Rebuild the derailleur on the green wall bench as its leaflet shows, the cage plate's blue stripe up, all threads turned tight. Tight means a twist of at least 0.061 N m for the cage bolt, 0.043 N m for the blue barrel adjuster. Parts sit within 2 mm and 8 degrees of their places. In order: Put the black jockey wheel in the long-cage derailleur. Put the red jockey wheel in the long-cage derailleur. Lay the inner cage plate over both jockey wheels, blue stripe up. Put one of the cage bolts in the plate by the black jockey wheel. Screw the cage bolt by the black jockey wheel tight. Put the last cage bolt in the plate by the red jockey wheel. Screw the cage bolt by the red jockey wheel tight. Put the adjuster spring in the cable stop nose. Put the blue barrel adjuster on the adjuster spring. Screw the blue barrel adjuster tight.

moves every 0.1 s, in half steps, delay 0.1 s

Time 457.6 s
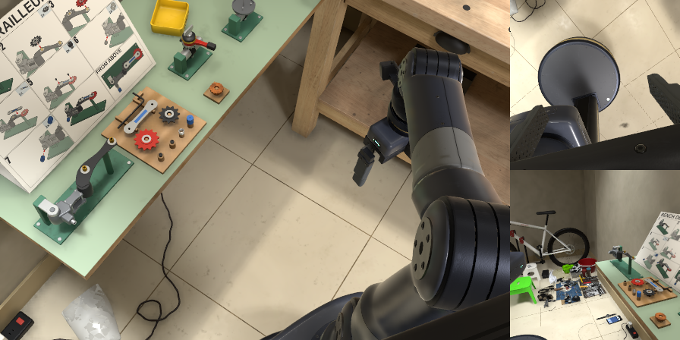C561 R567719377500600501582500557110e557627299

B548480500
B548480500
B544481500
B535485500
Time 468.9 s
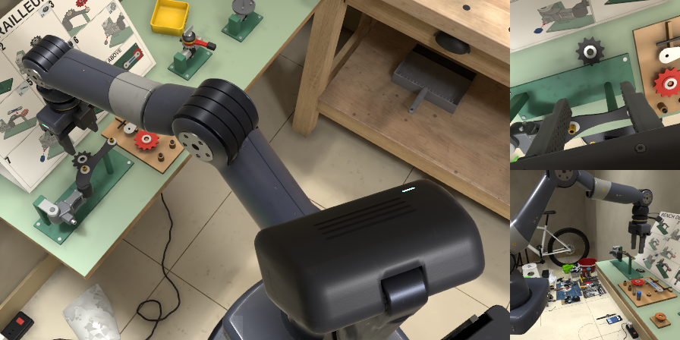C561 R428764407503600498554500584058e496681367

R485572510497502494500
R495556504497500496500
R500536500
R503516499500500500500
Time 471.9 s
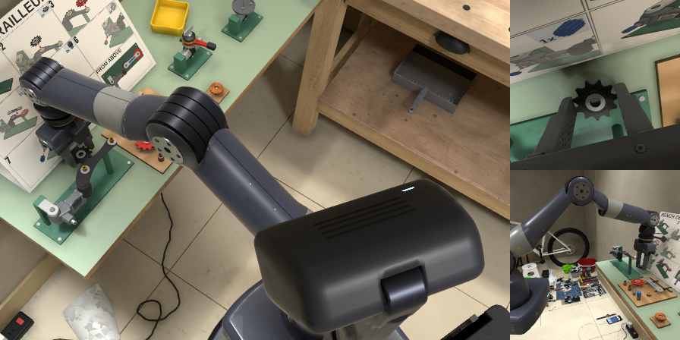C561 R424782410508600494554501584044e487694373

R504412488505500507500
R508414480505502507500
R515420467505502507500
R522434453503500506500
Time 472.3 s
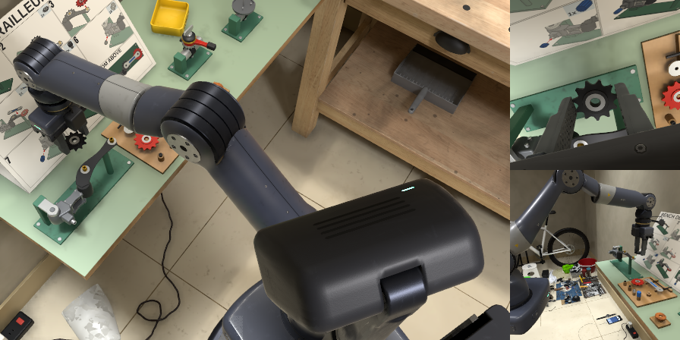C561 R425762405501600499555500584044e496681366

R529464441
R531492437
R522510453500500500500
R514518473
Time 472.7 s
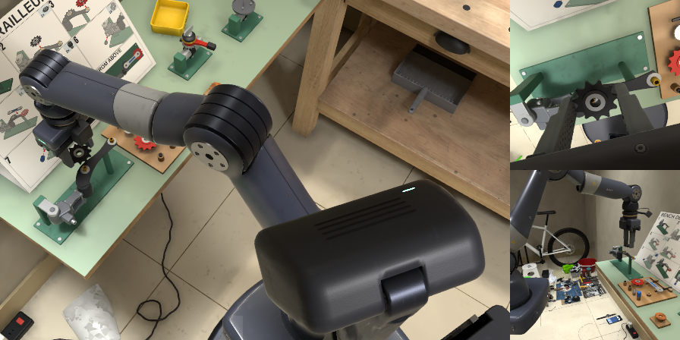C561 R431758394500600499554501584044e502673359

R508514489
hold
hold
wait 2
R503508499
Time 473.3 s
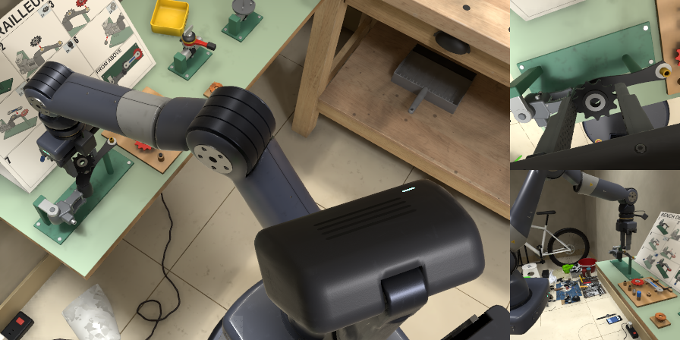C561 R432760392500600499554501584044e503672357

R503518499502500501500
R503520499
R502514501
R502510501
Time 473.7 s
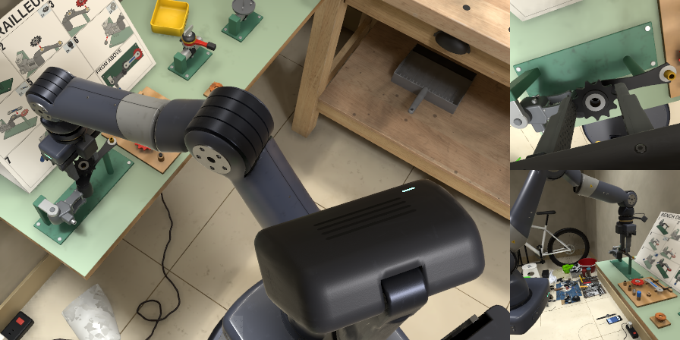C561 R432764392500600500555500584044e502673358

R503510499
hold
hold
hold
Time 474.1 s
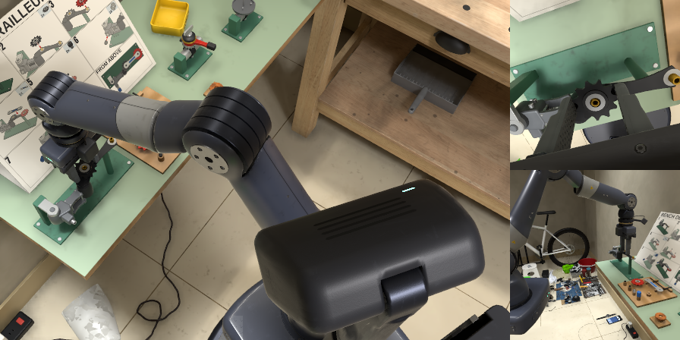C561 R432766392500600500555500584044e502673358

R502498501499500502512
hold
R503498499500500500500
hold
hold
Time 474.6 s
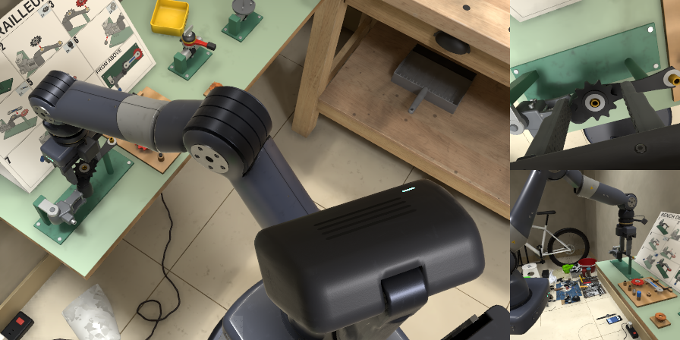C561 R432766392499600500555501584056e502673358

hold
R504476505
R512454511500500500508
R531444532
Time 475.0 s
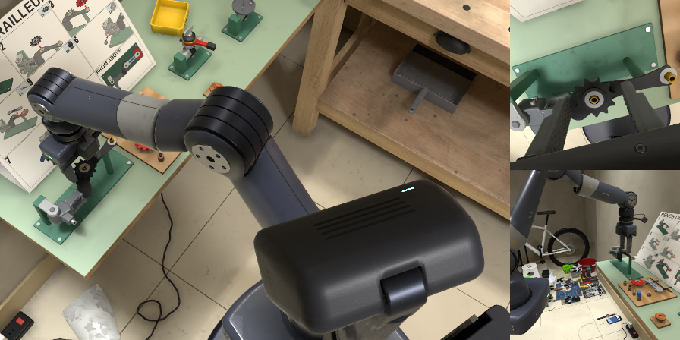C561 R432762392499600500554500584057e503673358

R546448554
R559460569
R564480572
R567504574
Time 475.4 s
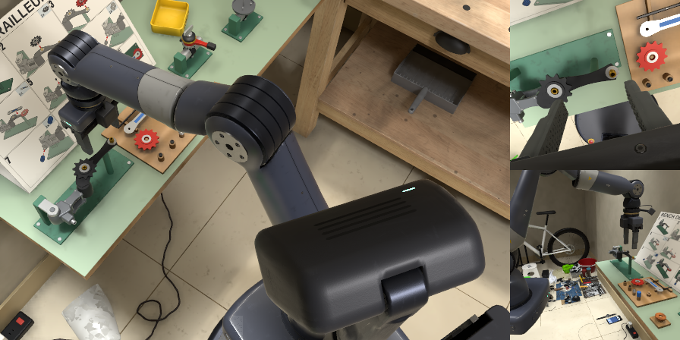C561 R444753407499600500554501584064e511669361

R563528569
R552556559
R540574544
R526580527
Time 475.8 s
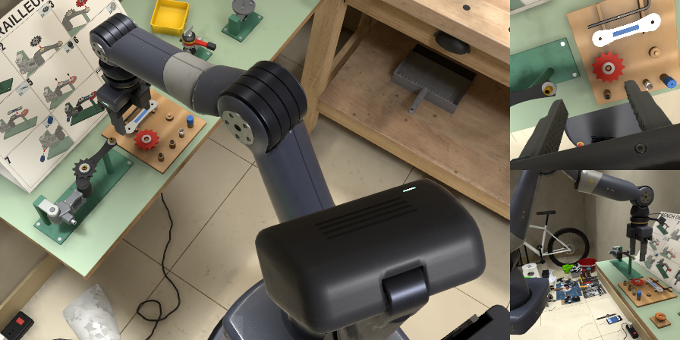C561 R454762419499600500554501584064e513670367

R515574515
R506556505
R504536502
R503516499
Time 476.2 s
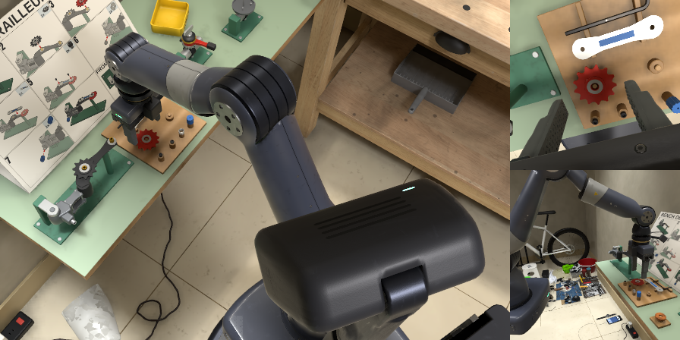C561 R456776422500600500554500584064e510674372

hold
hold
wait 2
R501516498
R501534498497500501500
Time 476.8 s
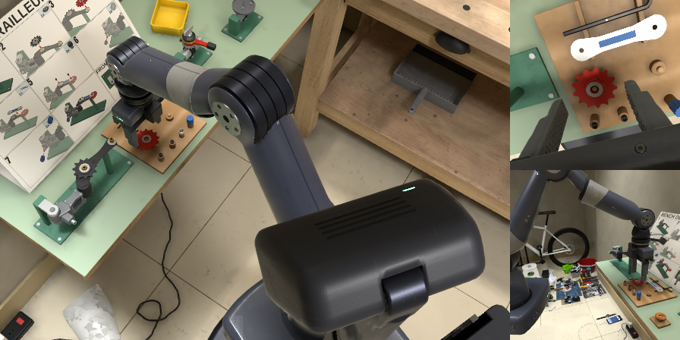C561 R457778422499600500555500584064e509675373

R503534499
R503524499
R503512499
hold
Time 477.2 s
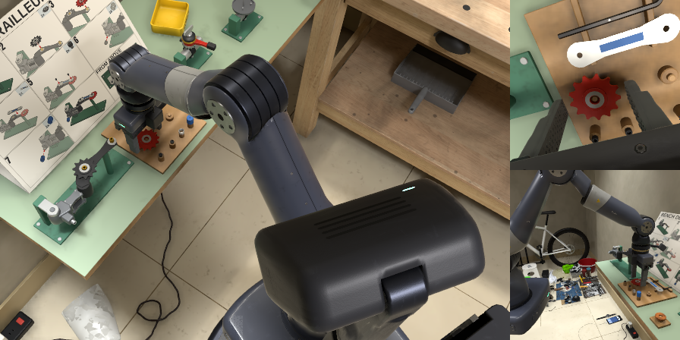C561 R457785422499600499555501584064e508678375

R503500499
R501500498500500500484
R501498498
hold
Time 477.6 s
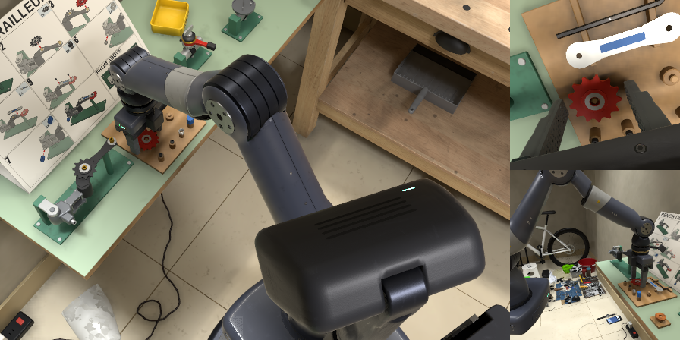C561 R457785422499600499555501584059e507678375

R503498499
hold
R503498499500500500493
hold
R502498501502500501504
hold
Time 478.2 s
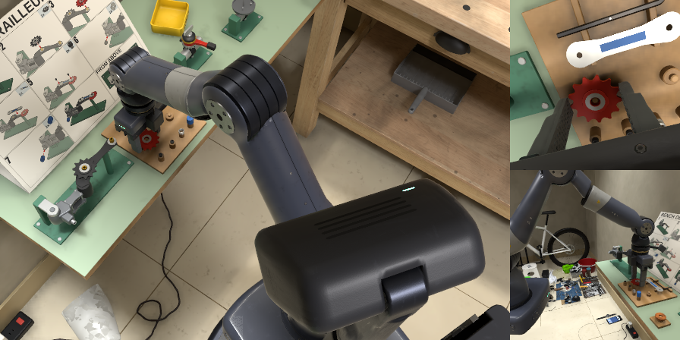C561 R457785422499600499555501584053e507678375

R501498498
hold
hold
hold
R502474501
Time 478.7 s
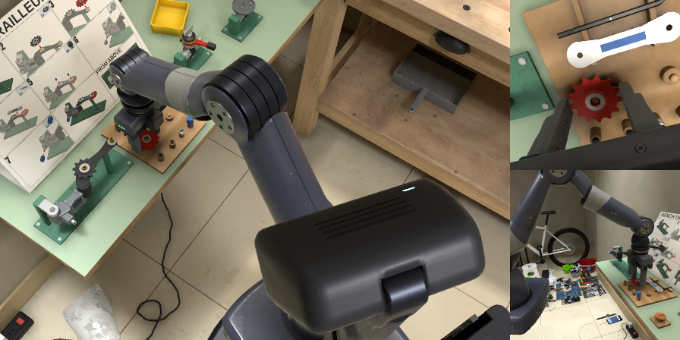C561 R457785422499600500555501584053e508677375

R501448498500498500500
R498422495
R492404489
R478402477
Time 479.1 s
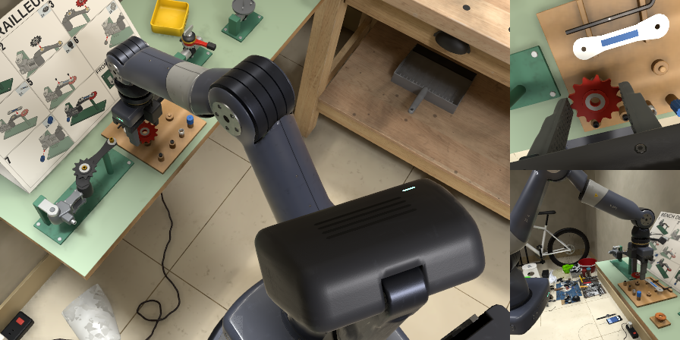C561 R456775422499600500554501584053e511674372

R464414465
R450448453
R447486450498502499500
R461512462
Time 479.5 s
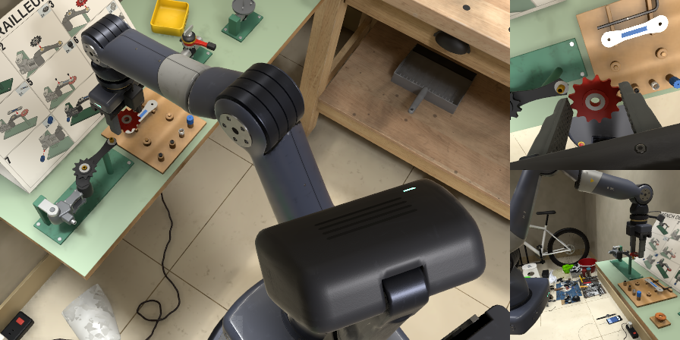C561 R447757413499600500554501584053e510671364

R480520478
R494514490
R499502497
hold
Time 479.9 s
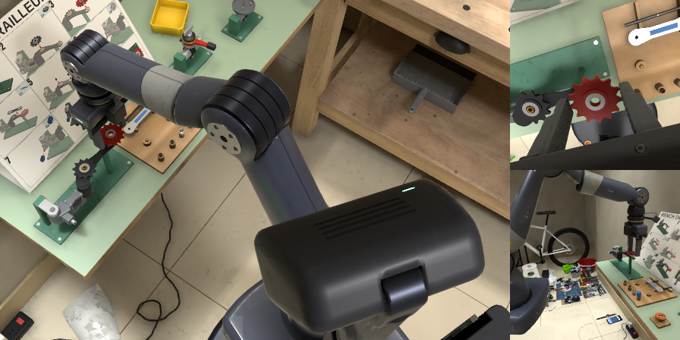C561 R443760408500600499555501584053e508672364

hold
hold
R502508501502500501500
R502518501
R503520499
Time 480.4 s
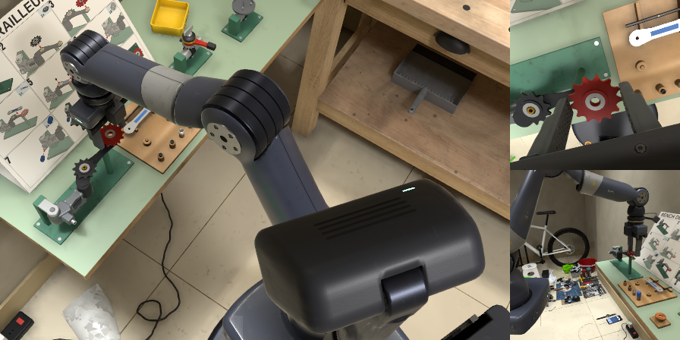C561 R443761409499600499555501584053e508672364

R503514499
R503510499
R503510499
R503506499
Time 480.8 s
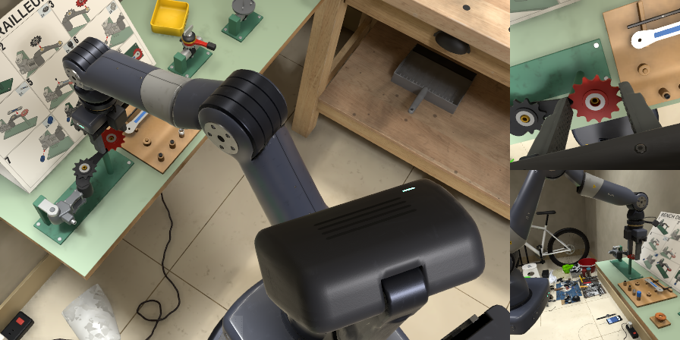C561 R443765409499600500555501584053e507673365

hold
hold
R502500501500500500511
hold
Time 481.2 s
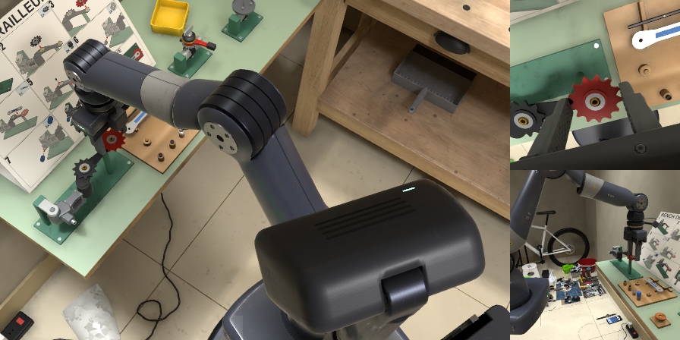C561 R443766409499600500554501584056e507673365

hold
hold
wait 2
R507474513
R514454530502500501540
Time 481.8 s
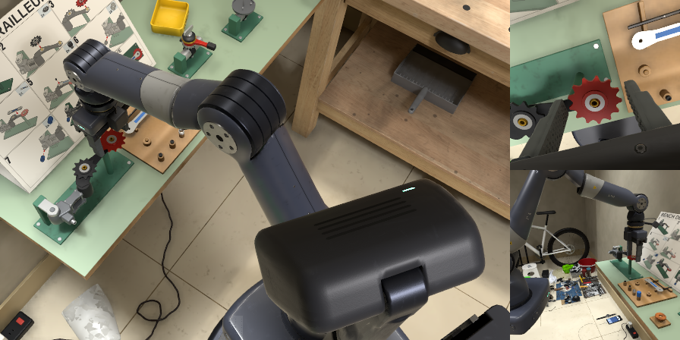C561 R443766409499600500555501584064e507673365

R524456562500500500540
R534472590500500500540
R538508599500500500536
R536542591
